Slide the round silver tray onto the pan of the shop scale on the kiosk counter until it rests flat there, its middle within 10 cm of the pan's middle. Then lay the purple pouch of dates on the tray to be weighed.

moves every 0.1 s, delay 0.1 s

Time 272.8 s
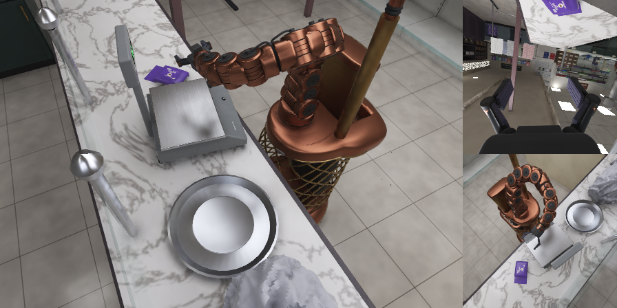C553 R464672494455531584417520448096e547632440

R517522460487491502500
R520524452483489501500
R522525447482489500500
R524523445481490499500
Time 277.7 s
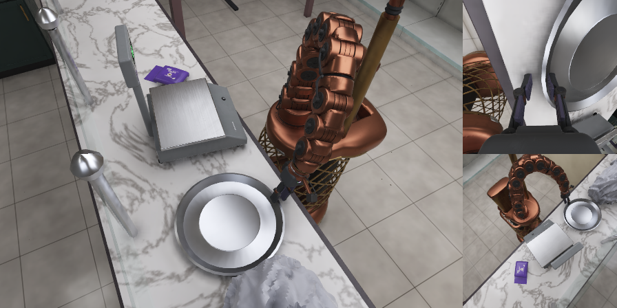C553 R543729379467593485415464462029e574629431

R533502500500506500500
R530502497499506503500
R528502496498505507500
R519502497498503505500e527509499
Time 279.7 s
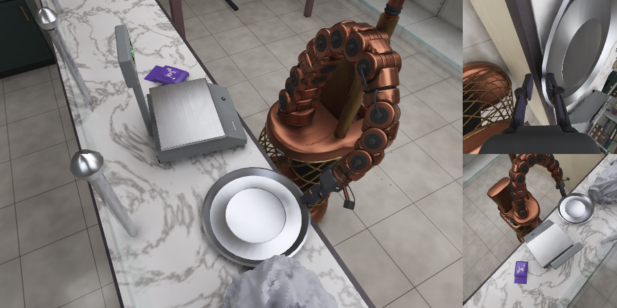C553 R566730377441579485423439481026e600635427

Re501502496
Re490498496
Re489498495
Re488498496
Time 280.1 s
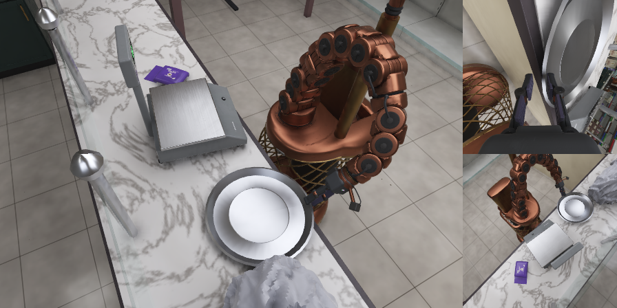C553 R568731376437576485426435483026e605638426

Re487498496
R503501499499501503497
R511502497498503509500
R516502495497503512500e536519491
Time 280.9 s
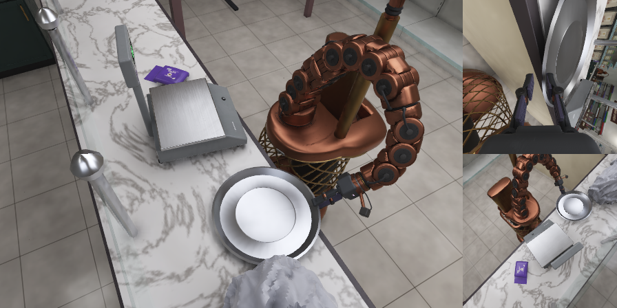C553 R574731374425564486437424488023e614644421

R492503499500500500500e495501497
R490503498
R490503498
R491502498
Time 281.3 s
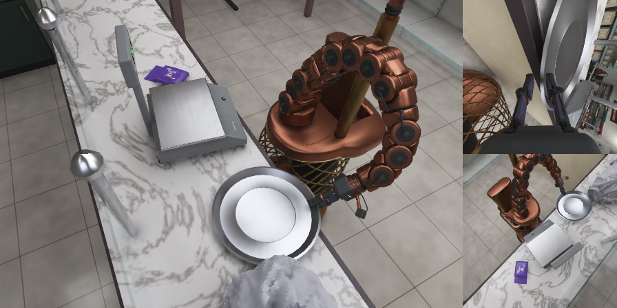C553 R570733374425564486437423488023e613645420

R493501499
R496501500
hold
hold
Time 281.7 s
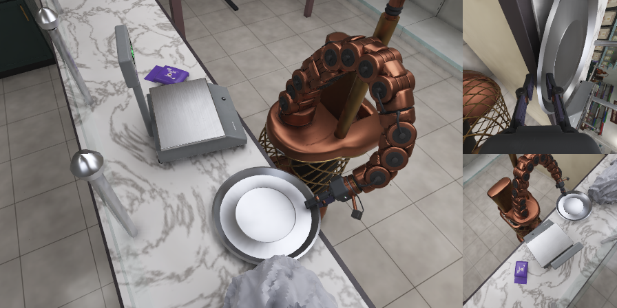C553 R568733373425564486437423488023e611646419

R500499500500500500477
hold
hold
hold
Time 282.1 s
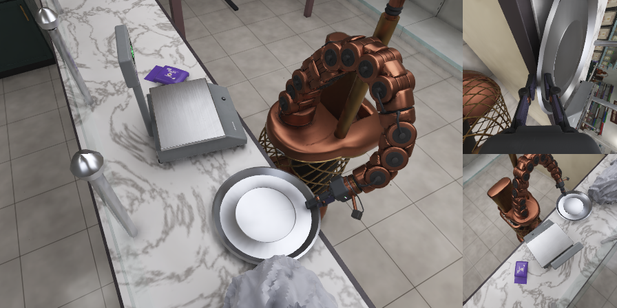C553 R568733373425564486437423488012e611646419

hold
hold
hold
hold
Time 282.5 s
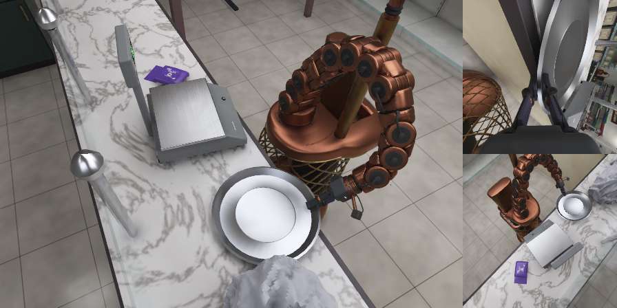C553 R568733373426565486436424488006e611645419

hold
hold
R500497501
R500493501
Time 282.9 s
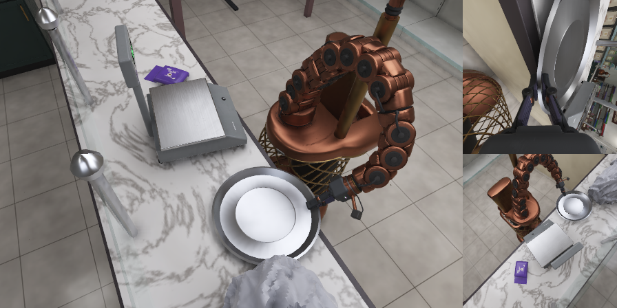C553 R568733373426566486435425488006e610645419

R499485501499500503500
R497480501499501504500
R493474501499502504500
R489470499500503504500
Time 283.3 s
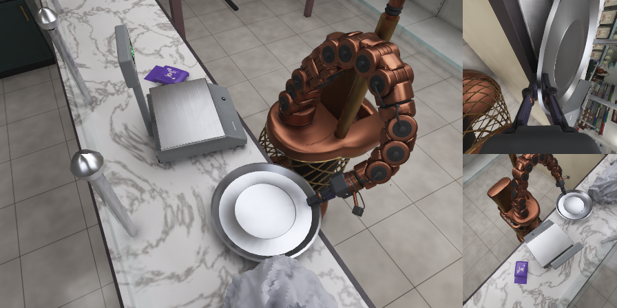C553 R567727374425565487436424489006e609642421

R484468497500504503500
R480467496499505503500
R478467495499505502500
R478467495499506503500
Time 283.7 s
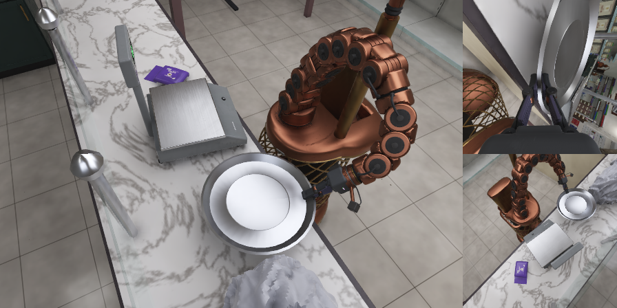C553 R560714372424565492436424494006e603635423

R480470495500506503500e486491496
R484474495500504503500e488493496
R487481497500503503500
R492488498
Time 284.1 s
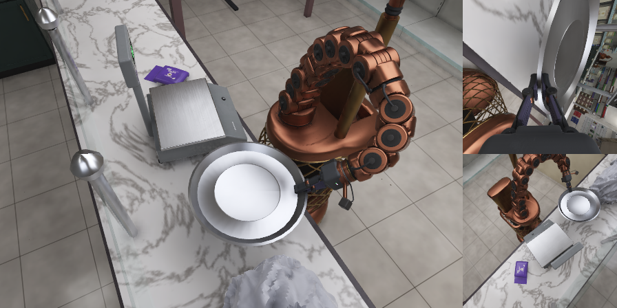C553 R552702371424565498435424499006e595630421

R496494500
hold
hold
R500499500500501504500
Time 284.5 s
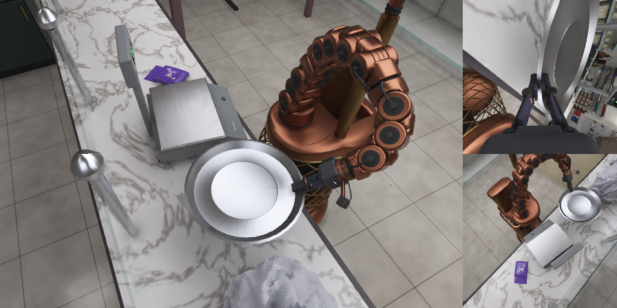C553 R551700370423564499436423499006e593629422

hold
hold
R495497505499501502500
R489496512499503502500
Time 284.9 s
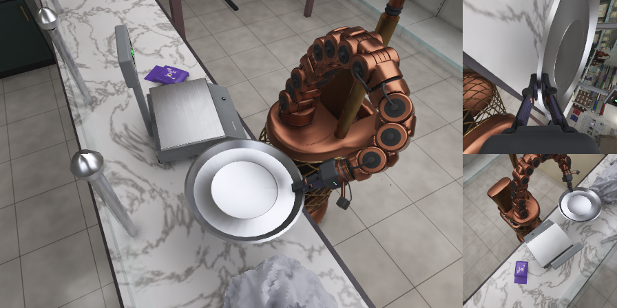C553 R550700370423563499437423500006e594630421

R480495523499507501500
R473496532500510501500
R468497541500512502500
R467498545500512502500e472492519
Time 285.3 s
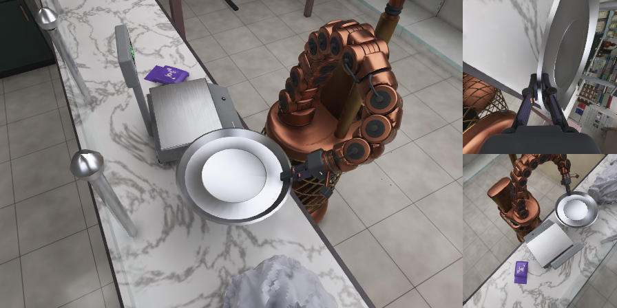C553 R541699381424565507436424508006e588627425

R467499547501511502500e471492522
R468500548501511502500e475493522
R470500549501511503500e479494525
R471503550501510503500e481497523
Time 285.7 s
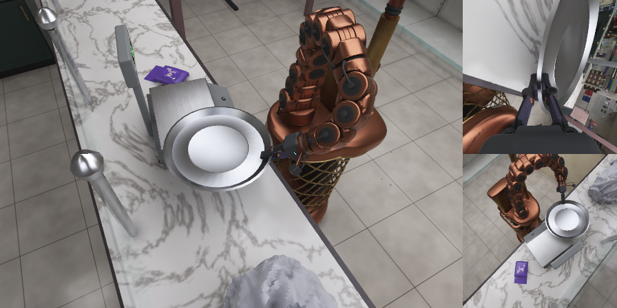C553 R527700401427566518437424519006e575622435

R473503548501509503500e483497525
R474505548502509503500e485498523
R479506542502507503500e488500520
R484508537501505502500e493501517
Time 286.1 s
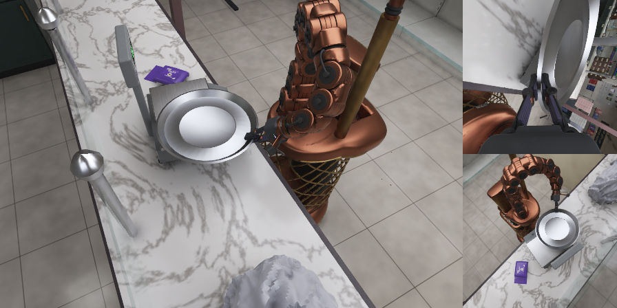C553 R516702422429565527440424526006e565621446

R489508529501503502500e498501514
R491508525e501503510
R493505522502501503500e502502510
R493502520e502501511
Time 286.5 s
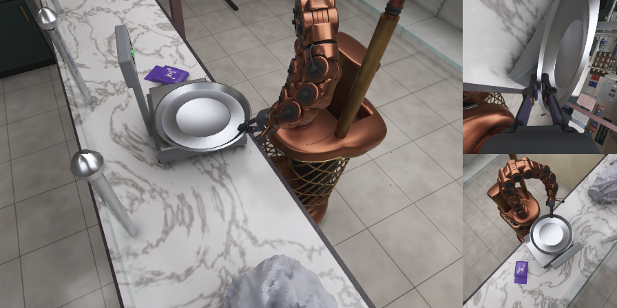C553 R511706434430565529441424528006e562621455

R494501518e502500510
R494500517e502500509
R496499512e503500507
R497500508501501500518e504500504
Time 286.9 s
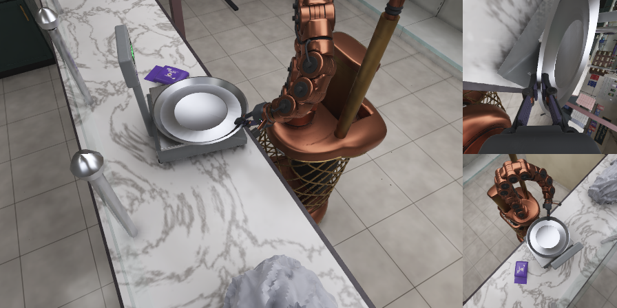C553 R509707441430565529441424528006e561621460

hold
hold
hold
R500500501
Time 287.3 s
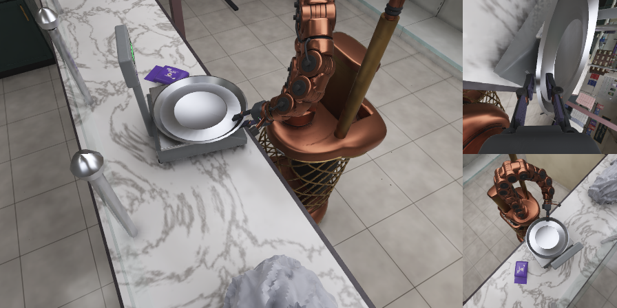C553 R508707443430565530441424528024e562621461

hold
hold
hold
R504496498
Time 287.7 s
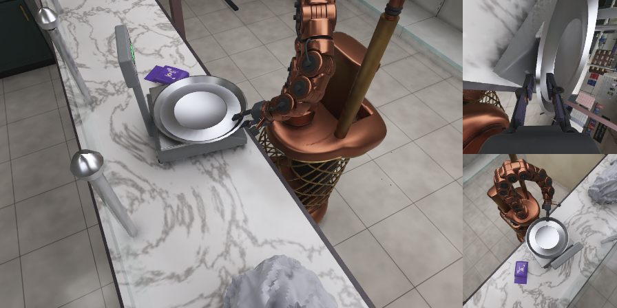C553 R508707443430565530441424527024e562621461

R509491496
R516484493
R521477491
R520470493499501500500
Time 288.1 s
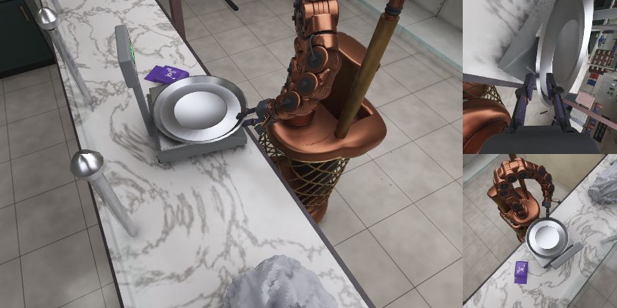C553 R513702441430565530441424528024e563619463

R513467497497503501500
R501473505492508503500e499489517
R490483513488512504500e497493520
R481495523484516504500
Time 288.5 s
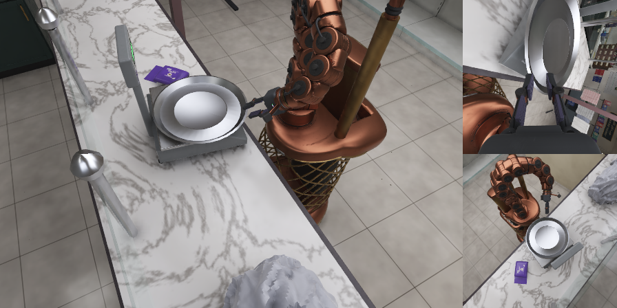C553 R517690441431566529445426538024e565614469

R476502528481519504500
R474504530479520504500
R474503532479521504500
R473503533478521504500e497500531
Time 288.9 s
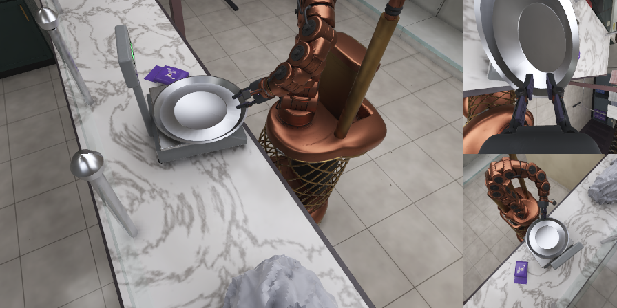C553 R507691453435570529464438570024e564613479

R473503535479520504497e485503538
R473501535480519503500e476506544
R474500533481518502491e474509547
R475499532482518501500e475512547
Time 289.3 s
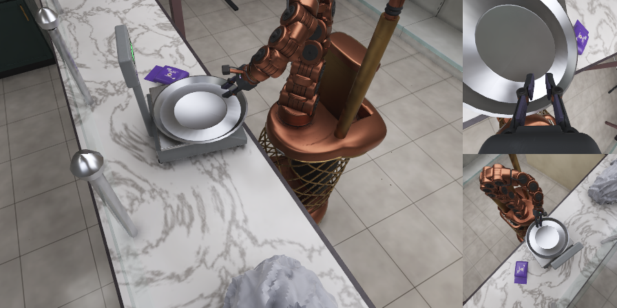C553 R496692467440576526491462592020e559615495

R476500531484517501500e478516545
R475500531485516501494e485517540
R474499532484516501500e490516536
R472499534484517500500e494513532
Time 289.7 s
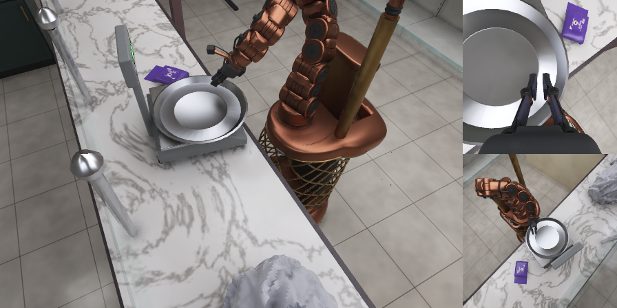C553 R485692481445581521515485598007e550621513

R469500538483518499495e495511529
R464502543482520499500e490513529
R460503547481521498500e483515530
R457507546481521497500e478511524
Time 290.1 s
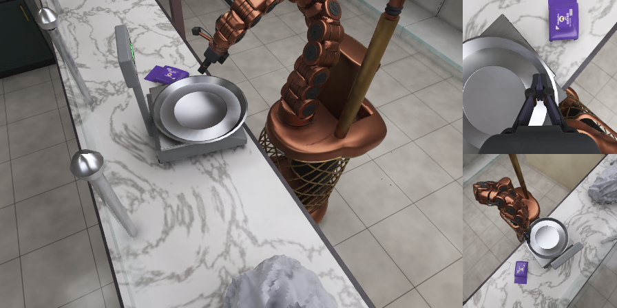C553 R471692498451586514542509590000e546626527

R455510544482521496500e473506517
R452514541483520496500e465511516
R453517536484518496500
R456521529486516496500
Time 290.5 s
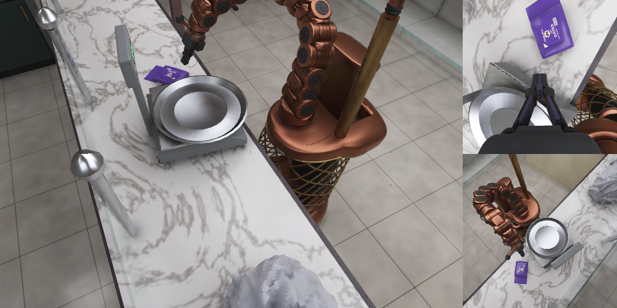C553 R452697516461592503567527569000e534631536

R459522523487514496500
R463522519488512496500
R467522515490510496500e465512495
R470520511492508497500e467508491
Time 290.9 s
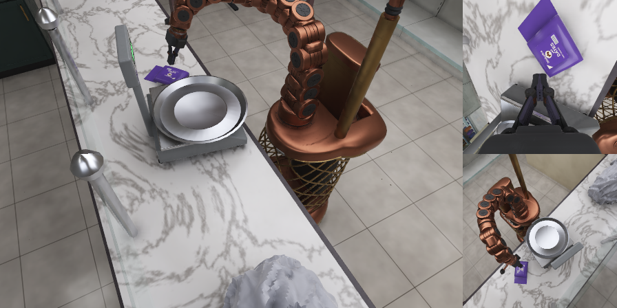C553 R436706527467594491581533548000e518639539

R476516507494506498500e473506492
R484509504496504500500
R493504500
hold
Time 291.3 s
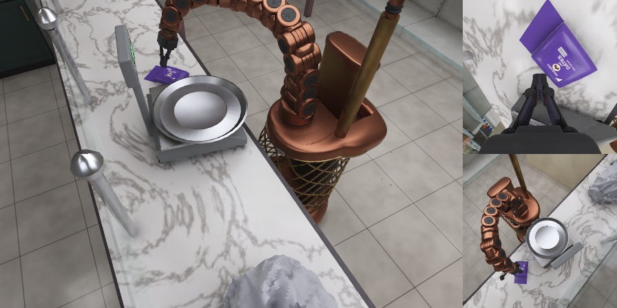C553 R428712530469594485586535538000e506642537

R500500499501500500500
hold
hold
hold
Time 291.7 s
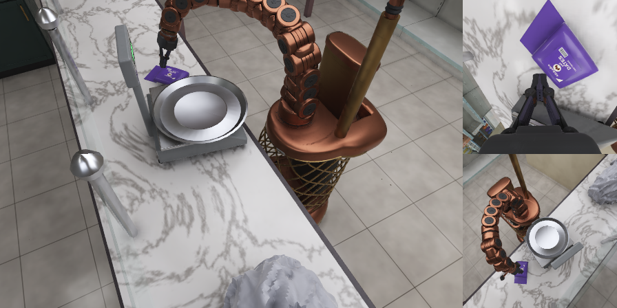C553 R428712530469594486586534538000e506642536

R498507499
R496514499
R494521498
R494525498
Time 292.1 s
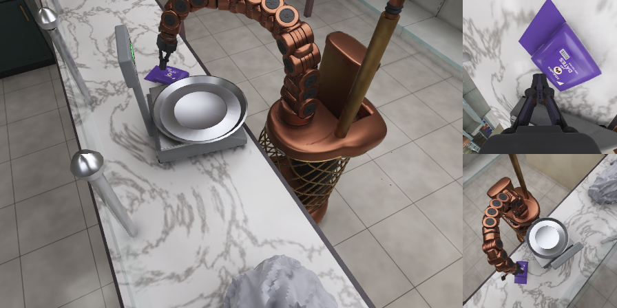C553 R427716529469594486586534538000e505643536

R496523498
R498518499
R500513500
R501510500
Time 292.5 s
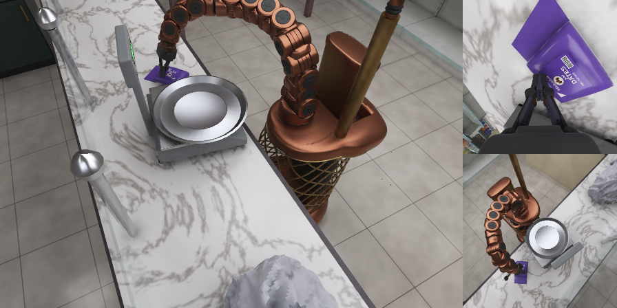C553 R425725529469594486586534538000e502649536

R503506501499501500500
R505503503499502501500
R511503507499502502500
R517503510499503503500
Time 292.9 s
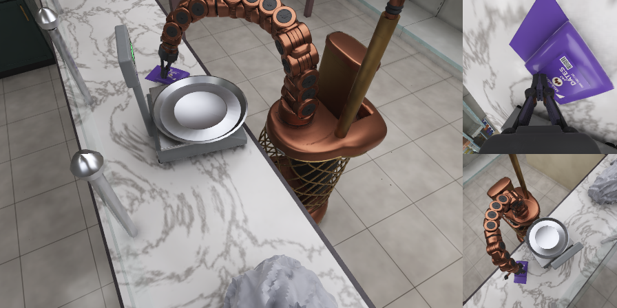C553 R427726530467593486586536537000e504650538

R521503512498504503500
R524503514498504503500e525482515
R525503515498504504500e524477511
R531504516498505503500e530483513
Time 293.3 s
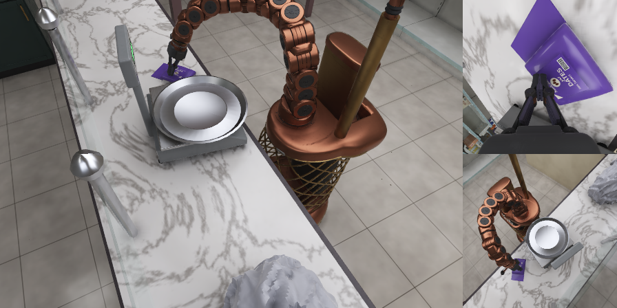C553 R434726534461591486585541532000e514649546

R534504519497506504500
R528504517498505505500
R525504515499504504500
R525503514498504503500
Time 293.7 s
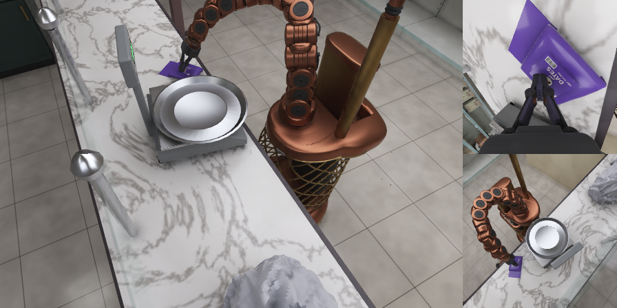C553 R446726541454588487584548525000e528644551

R523503513499504503500
R520503511499503503500
R514503508499503502500
R509503506
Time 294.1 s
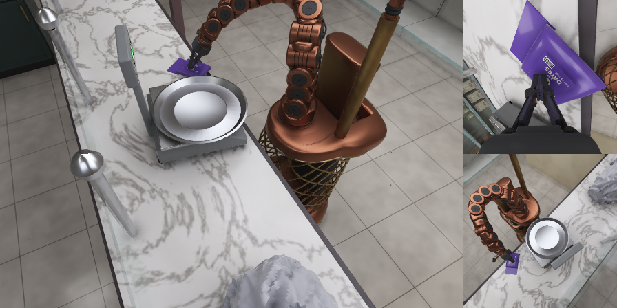C553 R455726546448585488582553519000e540644555

hold
hold
hold
R505503502
R509504504
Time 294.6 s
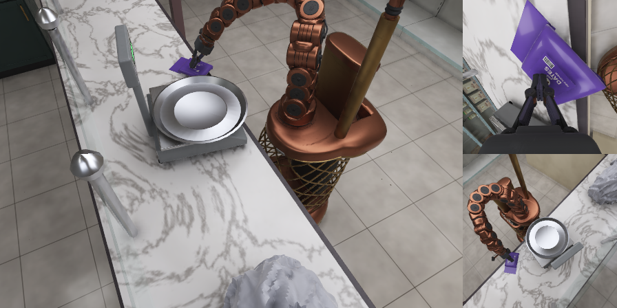C553 R457726547448584488583554518000e543644555

R511504506
R509503505
R506498504
R503492503500500500510
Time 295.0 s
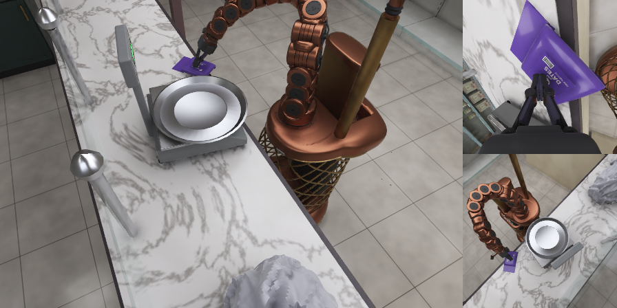C553 R461726548448584488582554518000e547645556

R503485505499497502508
R506482507497492503513e519509511
R510488510495487506500e523519518
R512495511493482508514e521522521
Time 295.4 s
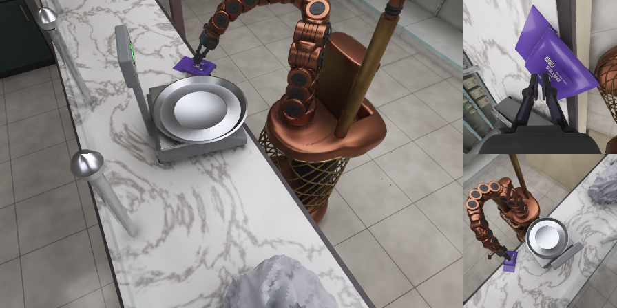C553 R463721550447583484580556521006e552646559

R514499513492480509500e513517522
R513498513493479510508e507511520
R514498514493480510500e502509519
R514498512492480509510e494509519
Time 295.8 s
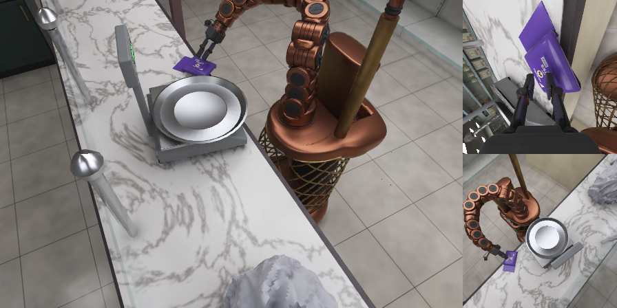C553 R469719556444573461564568535024e559654567

R514497513492479509500
R514498513493479510512
R514500512493480509500e475508519
R513501511493481509518e470505519
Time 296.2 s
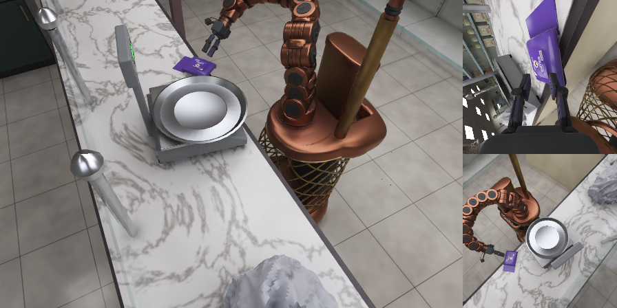C553 R475718561449559438541581542037e556659575

R508510509491485508500e470514518
R505519505489490508511e474528519
R501526499489494506500e481531514
R497527493491498505500e487527514
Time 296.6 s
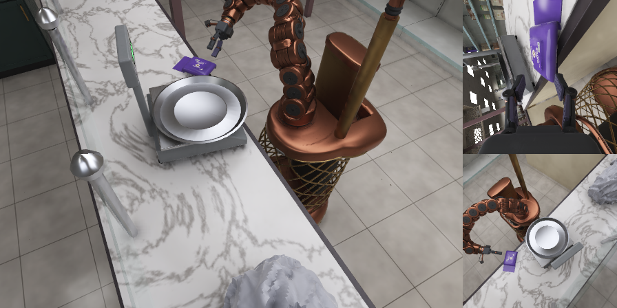C553 R479722565456543421521590538056e546665583

R493521487494499503500e492515508
R492514483e494503504
R492507485
R495504488501500499471
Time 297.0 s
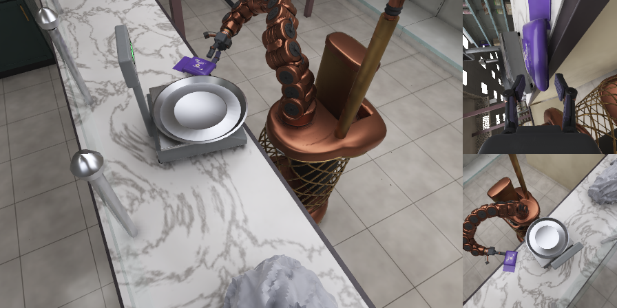C553 R477731561456533416515594530056e542673587

R497502494
R499501498
hold
hold
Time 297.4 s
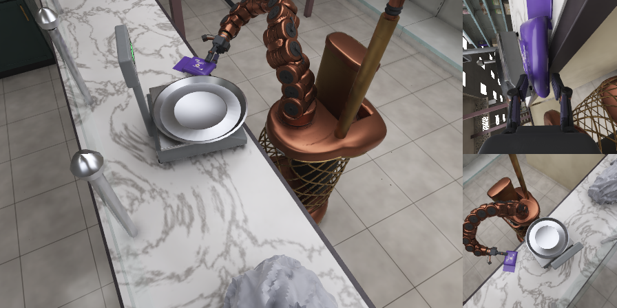C553 R475732557457534417516594530040e541673586

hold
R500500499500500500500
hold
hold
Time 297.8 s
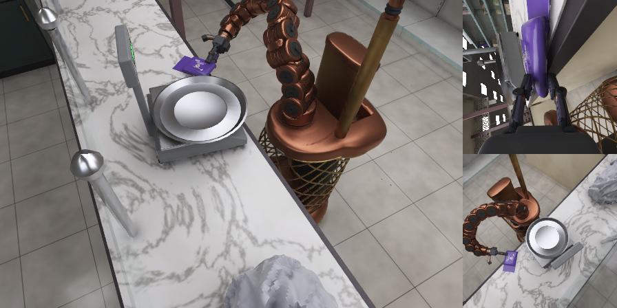C553 R475732557456534417516594530030e541673586

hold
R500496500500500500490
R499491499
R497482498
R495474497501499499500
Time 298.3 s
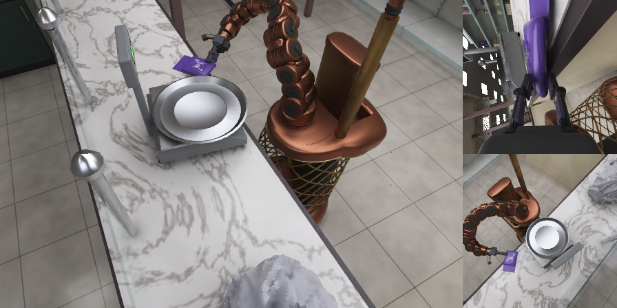C553 R475730557456533417516594530028e541672586

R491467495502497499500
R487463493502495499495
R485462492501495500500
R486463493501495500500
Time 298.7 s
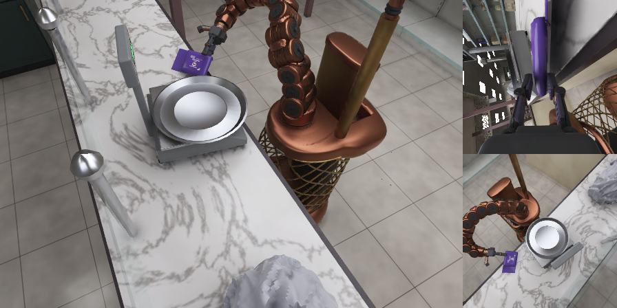C553 R472717555460536416516593533029e538662583

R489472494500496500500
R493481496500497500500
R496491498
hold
